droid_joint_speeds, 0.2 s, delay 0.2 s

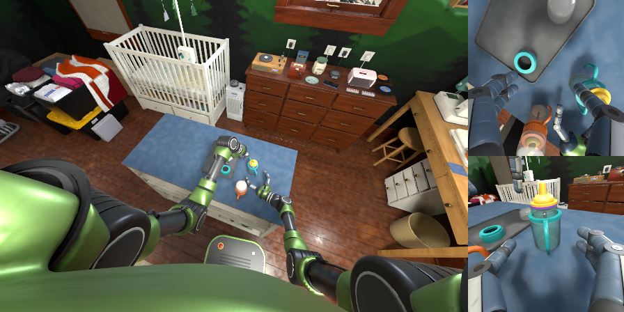R joints -3 -1 57 97 -65 -27, 543 -41 60, 87 46 -17, 46 -89 0, 97, tips 0 -57 146, 12 56 147, -12 56 147. L joints -11 12 89 24 -74 125, 582 94 139, 8 12 -99, 46 -89 -7, 88, tips 0 53 145, 12 -51 147, -12 -52 147. Torso joints 732. Base. Camera 102 14 944, 53 10 -84, 19 -98 0

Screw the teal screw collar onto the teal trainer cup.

[0.00, 0.00, 0.00, 0.00, 0.00, 0.00, 0.23, 0.000, 0.000, 0.000, 0.000, 0.000, 0.000, 0.000, 0.000, 0.000, 0.21, 0.04, -0.39, 0.16, 0.11, -0.28, 0.30, 0.000, 0.000, 0.000, 0.000, 0.000, 0.000, 0.000, 0.000, 0.000, 0.000, 0.000, 0.000, 0.00]
